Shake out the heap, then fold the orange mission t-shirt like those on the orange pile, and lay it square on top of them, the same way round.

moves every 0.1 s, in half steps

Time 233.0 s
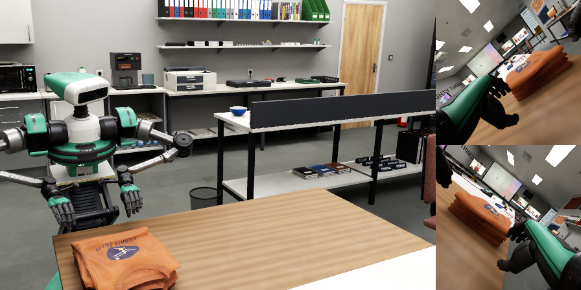C515 R358682620535583455551444435055t515512625i521581625m504581625r487581621l472584609e250625644 L409680648522583448468556576054t514487624i521419625m504418625r487418622l472416610e457634743

hold
hold
hold
hold
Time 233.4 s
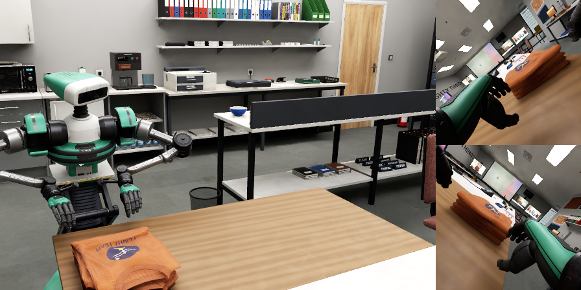C515 R358683620534583456551444434055t515512625i521581625m504581625r487581621l472584609e249625645 L409681648522583449468556576054t514487624i521419625m504418625r487418622l472416610e456634744

hold
hold
hold
hold
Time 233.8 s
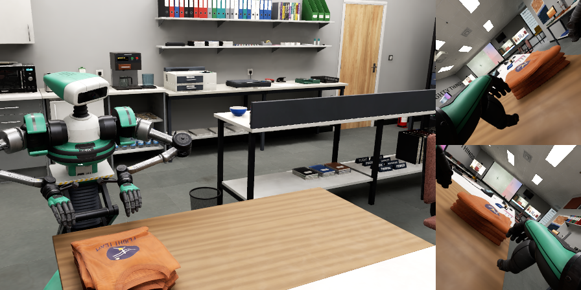C515 R357682621534583456551444435055t515512625i521581625m504581625r487581621l472584609e249625646 L409680649522583448468556576054t514487624i521419625m504418625r487418622l472416610e456634744

hold
hold
R504478493506500505500t500497500i500503500m500504500r500504500l500504500 L505478494507500504500t501502500i500498500m500498500r500498500l500498500
R506456483514500512500t500491500i500509500m500509500r500510500l500508499 L513456484517500506500t501508500i500493500m500493500r500493500l501496500
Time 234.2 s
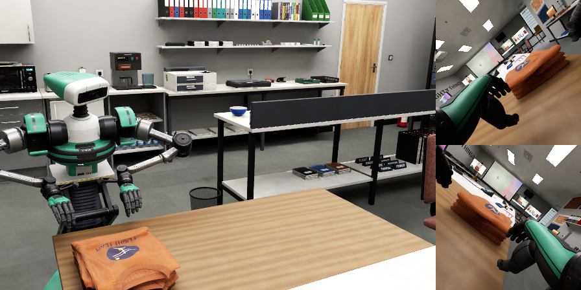C515 R357681621533584457551445434056t515511625i521582625m504582625r487582621l472585609e249624645 L409679649521584450467555577055t515488624i521418625m504418625r487418622l472415610e456634744

R511434474521500515500t500486500i500514500m500514500r500514500l500511497 L517434475524500510500t500513500i500488500m500487500r500487500l501492498
R514426473524500519500l500508497 L518426473528500512500t500512500i500488500m500488500r500488500l500491497
R516414470527500521500 L520414470531498514500i500493500m500493500l499493497e505436478
R515408467528498524500 L521408468535498516500l499495498e501432471
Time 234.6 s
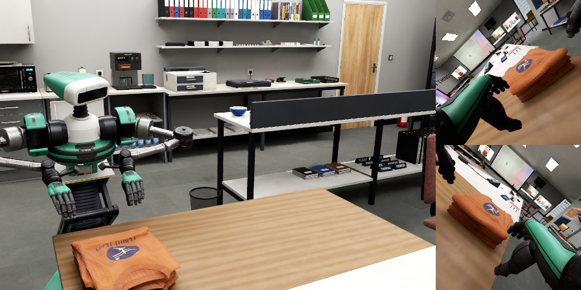C515 R360667615522593471557463426083t515498625i521596625m504596625r487596621l472595607e250616644 L413665644515593466464537586082t515501624i521405625m504405625r487404622l473406607e458623742

R516404465531498523500 L522404466535500516500t500501500e495436466
R517406466531500523500e544438480 L524408467536500514500e489444461
R518412469529500522500 L521412468534500513500
R515418472527500521500 L519420472531498514500
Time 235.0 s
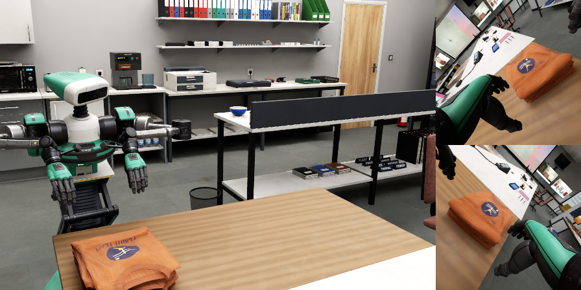C515 R363648608507599490561488422084t515497625i521596625m504596625r487596621l472595607e258604640 L417647638505599489461512591083t515502624i521404625m504404625r487403622l472404607e456611734

R512432477524498519500 L515434476527498514500
R509444482518498514500 L512446481521500511500
R505468489512500508500 L507466490
L502486496504500500500
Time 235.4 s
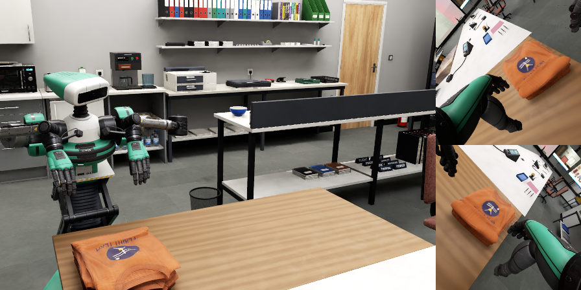C515 R364637605497600504562505422084t515497625i521596625m504596625r487596621l472595607e267598638 L419636635498600504461495592083t515502624i521404625m504404625r487403622l472404607e452606727

hold
hold
hold
hold
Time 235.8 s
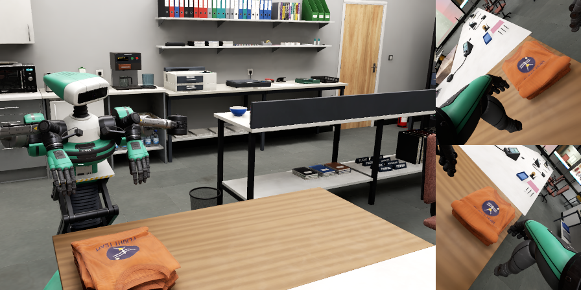C515 R364637605497600504562506422084t515497625i521596625m504596625r487596621l472595607e267598638 L419636634498600505461495592083t515502624i521404625m504404625r487403622l472404607e452606727

R509516491498500499500t500501500i500497500m500497500r500497500l500497501 L505516487t500497500i500503500m500503500r500502500l500503501
R518534478t500507500i500491500m500492500r500491500l500492502 L509534473t500491500i500509500m500509500r500508500l500508503
R526552466498502499500t500510500i500488500m500488500r500487500l500488502e525508490 L513552457497498501500t500488500i500512500m500512500r500511500l500512502
R530558459t500510500i500488500m500488500r500488500l500491500 L517560450t500488500i500512500m500512500r500511500l500510500
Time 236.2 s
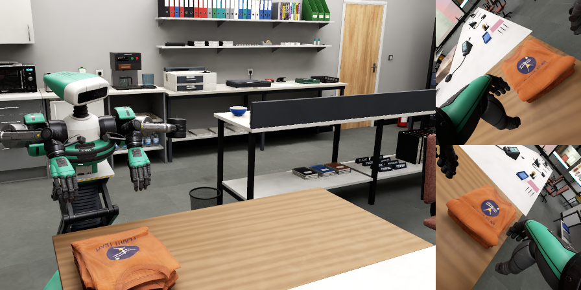C515 R368645600497600504561505421065t515505625i521585625m504586625r487585621l473583610e270600636 L421643628498600504460495591062t515492624i521415625m504415625r487413622l473416610e451609724

R532564456496502498500t500509500i500494500m500489500r500495500 L518566444496498498500t500494500i500501500m500506500r500507500l500502499e485520472
R534570452497502496500t500509500i500495500m500495500r500495500 L519572440496498498500t500492500i500505500r500507500l500502500e483522471
R536574451496502495500t500501500m500499500r500496500 L519574438495498497500t500501500i500503500m500502500r500502500l500502500
R536576451t500512498i500490499m500496499 L519574438t500497500i500505500m500504500r500504500
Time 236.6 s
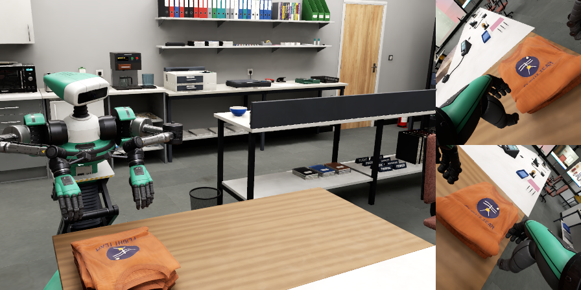C515 R375659590499600502561502421051t515513625i521578625m504579625r487579621l473580609e277604634 L425657616499600502459497591051t515486625i521420625m504420625r487420622l473420609e447613718

R535570453496502498500t499502500i500498500m500498500 L517568441496498498500t500491499i500504500m500503500
R534562457496502498500t500508499i500496500m500497500 L517562446496498498500t501477496i500510499m500505499
R527552465496502498500t500498500i500503500m500501500 L514554455496498498500t500499500i500502500m500501500
R522544471496502498500t500498500 L512544463496498498500t500508501i500498500
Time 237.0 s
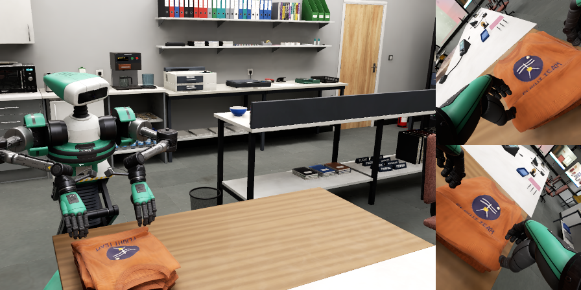C515 R381672582499600501560501420042t515519624i521575625m504577625r487578621l473580609e287611632 L428670606499600501458499591036t515475623i521426625m504424625r487422622l473420609e442619710

R514534482i500503500e521512499 L507534477
R508526493e511504501 L503528490i500498500
R504526497 L499526497
R504530497 L499528497
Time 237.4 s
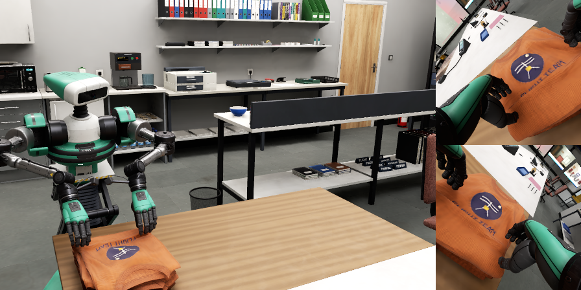C515 R383678580500600500559500420046t515517624i521577625m504577625r487578621l473580609e290613632 L429676603500600500457500590045t515483624i521423625m504423625r487422622l473420609e439622708

R504536497 L500534496
R504534497 L500536496
R504530497 L500530496
R503522499 L501524498
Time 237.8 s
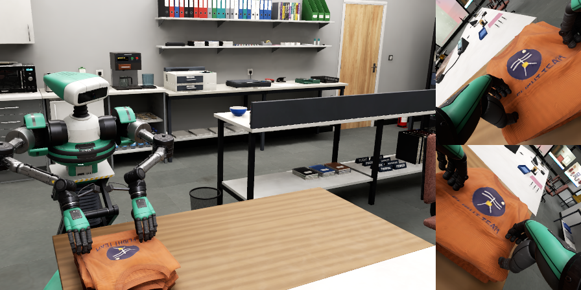C515 R384684580500600500559500420046t515517624i521577625m504577625r487578621l473580609e292616632 L429682602500600500457500590045t515483624i521423625m504423625r487422622l473420609e438626707

R502514501
L500506500
R498504499
Lt500501500i500499500
Lt500502500
Rt500499500m500500501
hold
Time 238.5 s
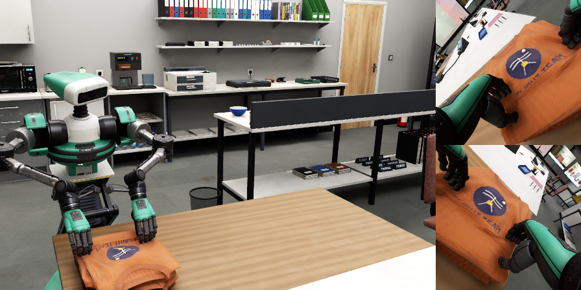C515 R384685580500600500560500420046t515517624i521577625m504577626r487578621l473580609e293617632 L429683602500600500457500590045t515483624i521423625m504423625r487422622l473420609e437626707

R498504499 L502504501
R498506499 L502508501e502496501
R498508499t500496500i500503500m500503500r500502500l500502500 L499508502t500505500i500496500m500496500r500497499l500497500
R496508503t499495500m500504500 L498508504r500496499
R495506504t499493500i500504500m500506499r500504500l500504500 L499508506500500500500t500508501i500493501m500493501r500494500l500496500
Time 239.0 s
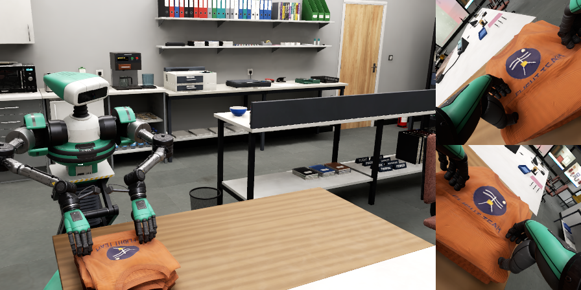C515 R384686580500600499560500420049t515515624i521579625m504579626r487579621l473581609e292617632 L429683602500600500457500590049t515485624i521421625m504421625r487420621l473418609e437626707

R495504504t499493500i500504500m500506499 L499506506t500508501r500497500l500497500
R495504504t500492500i500504500m500507500r500504500l500504500 L498506508t500510500i500493500m500493500r500497500l500497500
R494504504t500492500i500505500m500506500r500504500 L498506508t499508500i500494500m500493500r500498500l500498500
R494504504t500491500i500506500m500507500r500505500l500504500 L499506506t499510499i500492499m500492499r500496500l500495500
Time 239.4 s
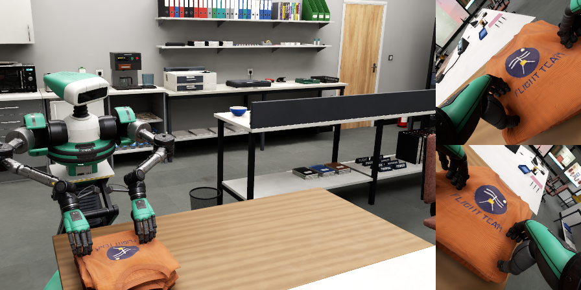C515 R383686581500600499559500420061t515509624i521584625m504586625r487584621l473586609e291617632 L428684603500600499457501590062t515492625i521415626m504414625r487415621l472414609e438626708

R495502504500500500500t500492500i500506500m500506500l500501500 L499506506t499509499i500493499m500493500l500496500
R495502504t500493500i500505500m499505501l500502500 L499506506
Rm499503501 Lt500504500i500498500l500501500
Rt500499500i500501500m500502501l500501500 Lt500496500i500504500m500502500r500504500l500505500
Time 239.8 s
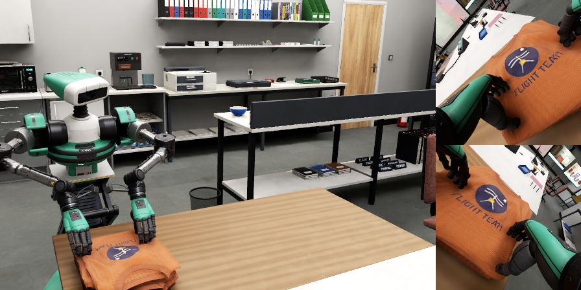C515 R382686582500600499560499420074t515502624i521590625m503591625r487587621l472590609e290617632 L428684604500600499457501590070t515495624i521410625m504410625r487412621l472411609e439626709

Rt500511500i500494500m500497500r500496500l500496500 Lt501489500i500507500m500504500
Rt501522499i500488500m501494499 Lt501485499i500510500m500505500
Rt502531496i499484499m500491499 Lt500489499m500506500r500504500l500502500
R500500500i499486499m500490499r500495500l500496500 L501500503i500506500m500506500r500506500l500504500
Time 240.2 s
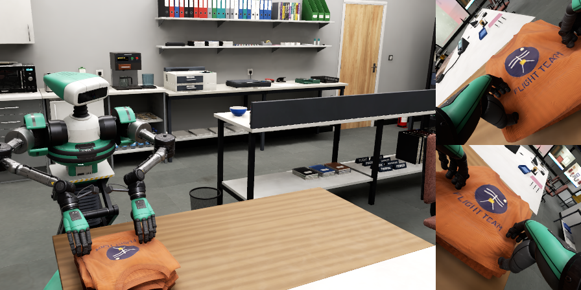C515 R382686582500600499560499420046t516521624i521579625m504585625r487584621l473585609e290617632 L428684604500600499457501590052t515483624i521418625m504414625r488417621l472416609e439626709

R500488500t500511498i500490499m500490500r500491500l500491500 L499490502t500497500i500505500m500506500r500507500l500506500
R500474500t500500501m500492500r500489500l500489500 L500476500t500499500r500506500l500506500
R498464499t499497501m500494500r500490500l500490500 L500466500m500503500
R499462502t499496501i500499500r500493500e496480500 L502462501m500502500r500503500l500503500
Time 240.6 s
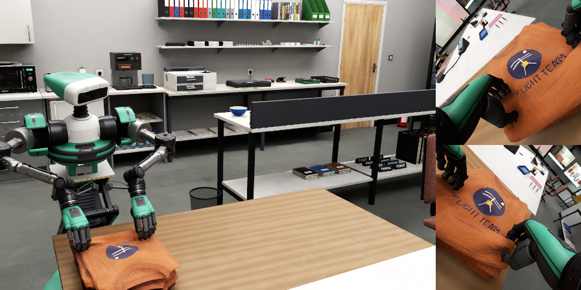C515 R382682582500600499559500420027t516530622i521570624m504575624r487572622l472574609e289616632 L428680604500600500457500590045t515481624i521422625m504420625r488424621l472423609e440624709

R499462502t499496501m500498500r500496500l500496500e497476501 L499464502t500507500i500497500m500499500r500494500l501495500
R498464504t500496501i500501501m500500501l500499500e496480500 L499464502t500507500i500496500m500498500l500493500
R493464510t500487503i500510503m500509502r500510502l499509501 L496464512t500511500i500491500m500492500r500488500l500488500
R485464520502498501500t500473502i500522502m500523502r500522502l499523498 L494464524502500501500t500513500i500487500m500488500r500487500l500488498
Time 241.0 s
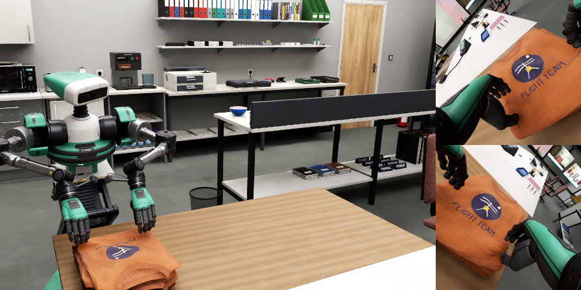C515 R382675583500600499559500420036t515523624i521573626m504576626r487571622l472573610e288612632 L428673605500600500457500590056t515488624i521417625m504417625r488417621l472414609e441622710

R480454526t500469500i500532499m500526501r500528500l500527495 L490454533t500516500i500485500m500484500r500484500l500488496
R476448533502498501500t500474497i500522498m500522499r500526498l501520494 L488448541502502501500t500516500i500484499m500483500r500483500l501491496e523472525
R472442537i500513497m500512498r500517498l501512495 L487442547504502502500t500513499i500488499m500486500r500490500l499487494
R470438541504498502500 L488436550t500508499r500493500
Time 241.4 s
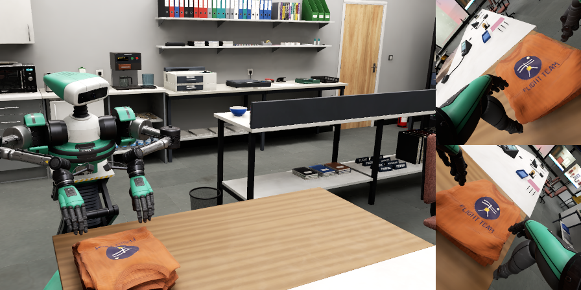C515 R377665588500600500560500420096t515490623i521603625m504605626r487604622l472602604e281607633 L426663613499600501458499591096t515508624i521397625m504397625r487397622l473401605e445617715

R467436542 L485434551504502502500i500497499r500496500
R469432543503498504500 L484432553i500499500
R467432542503498504500e467470512 L484432553504502502500
R470434541 L487436552504502502500
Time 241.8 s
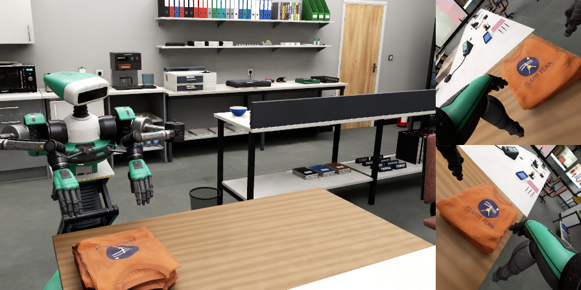C515 R371651597498600502561502421096t515488623i521606624m504606625r487606622l473603603e273603635 L423650624499600502459497591096t515512623i521394624m504394625r487393622l472395602e450612722

R472440537504498502500 L488440545504502502500
R475446535504498502500 L488446541e510472523
R479454527 L489452535504502502500
R482464522 L492462529
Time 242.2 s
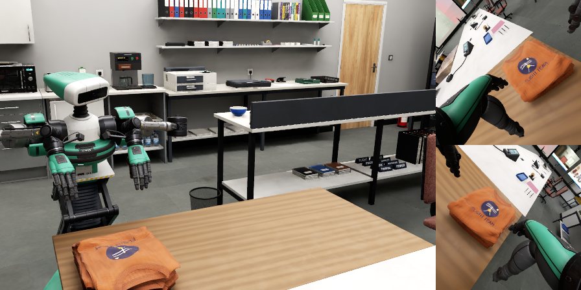C515 R365640604498600503562504422096t515488623i521606624m504606625r487606622l473603603e267599637 L420638632498600504460496592096t515512623i521394624m504394625r487393622l472395602e452607726

R489480512 L496478516
R497492505502500501500 L499492506
hold
R501500498
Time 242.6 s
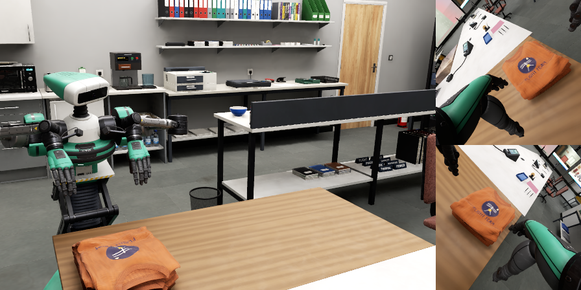C515 R364637605497600504562505422096t515488623i521606624m504606625r487606622l473603603e266598638 L420636634498600504460495592096t515512623i521394624m504394625r487393622l472395602e452606727

hold
hold
hold
hold
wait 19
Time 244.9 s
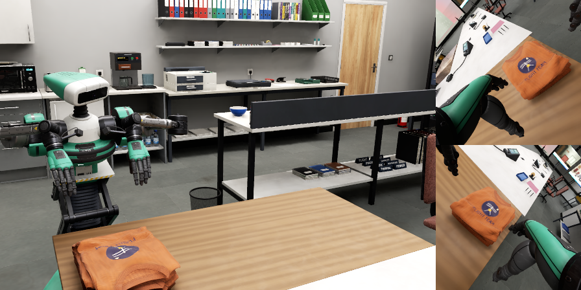C515 R364637605497600504562505422096t515488623i521606624m504606625r487606622l473603603e266598638 L420636634498600505460495592096t515512623i521394624m504394625r487393622l472395602e452606727

R505520498
R513544497498502499500
R519566494498504499500e513512493
R522576493496506498500
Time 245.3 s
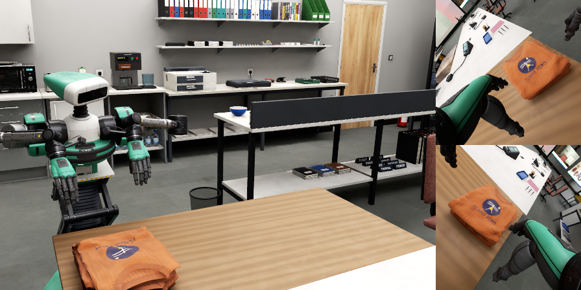C515 R367647604497600503561504421096t515488623i521606624m504606625r487606622l473603603e268600637 L420636634498600505460495592096t515512623i521394624m504394625r487393622l472395602e452606727

R522584491496506498500
R524590492496506498500 L500500500
R523588490496506498500
R522582491497506496500
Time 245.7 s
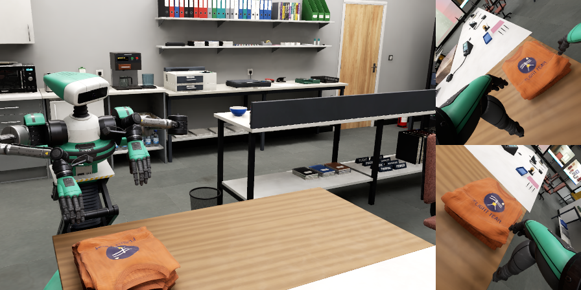C515 R372665602499600501557502418096t515488623i521606624m504606625r487606622l473603603e273606635 L420636634498600505460495592096t515512623i521394624m504394625r487393622l472395602e452606727

R519572494e524522492
R515558497498504499500
R510540498
R503530499
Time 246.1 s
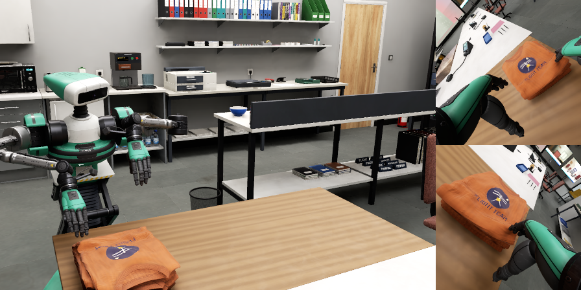C515 R374676602499600500555501417096t515488623i521606624m504606625r487606622l473603603e277610633 L420636634498600505460495592096t515512623i521394624m504394625r487393622l472395602e452606727

R498528499
R500530500
R500534500
R500532500
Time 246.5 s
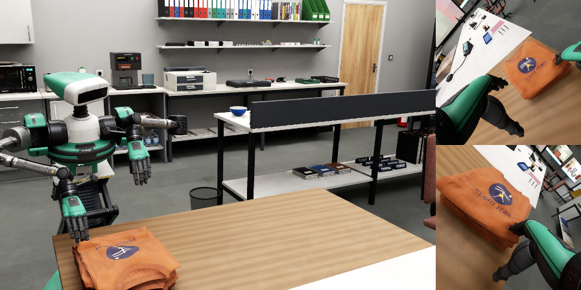C515 R374682602499600500555501417096t515488623i521606624m504606625r487606622l473603603e278613633 L420636634498600505460495592096t515512623i521394624m504394625r487393622l472395602e452606727

R500530500
R500522500
R500514500
hold
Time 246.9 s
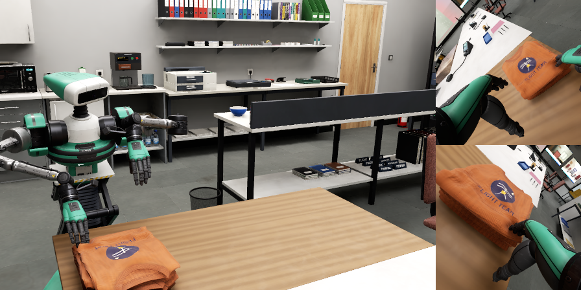C515 R375686601500600500556500417096t515488623i521606624m504607625r487606622l473603603e278615633 L420636634498600504460495592096t515512623i521394624m504394625r487393622l472395602e452606727

Ri500499500
hold
hold
R497502501m500499501
hold
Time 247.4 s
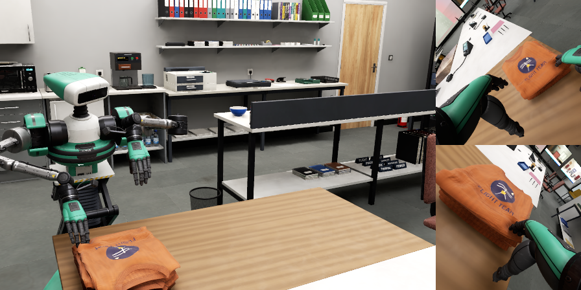C515 R374686602500600499555500417096t515488623i521606624m504607625r487606622l473603603e278615633 L420636634498600505460495592096t515512623i521394624m504394625r487393622l472395602e452606727

Ri500498501
hold
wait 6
Ri501499500m501499500
hold
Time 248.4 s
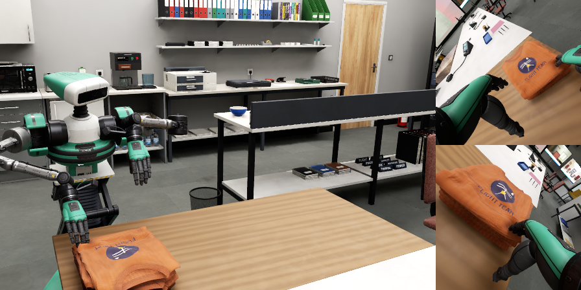C515 R374686602500600499556500417096t515488623i521605624m504607625r487606622l473603603e278615633 L420636634498600504460495592096t515512623i521394624m504394625r487393622l472395602e452606727

Ri500498500
hold
Ri500496501
Ri500495501
Ri500494502m500498501
Ri500493502
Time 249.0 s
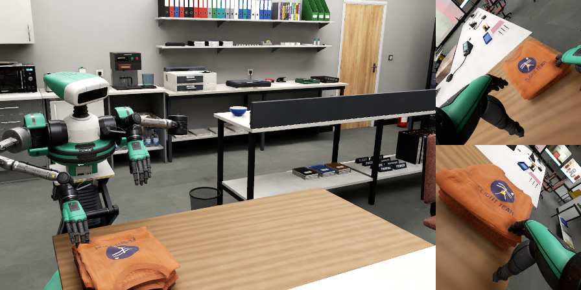C515 R374686601500600499555500417096t515488623i521601625m505606625r487606622l473603603e278615633 L420636634498600504460495592096t515512623i521394624m504394625r487393622l472395602e452606727

Ri500493502m499499500
Rm499499500
hold
Ri500496501
R499504502
R499508502
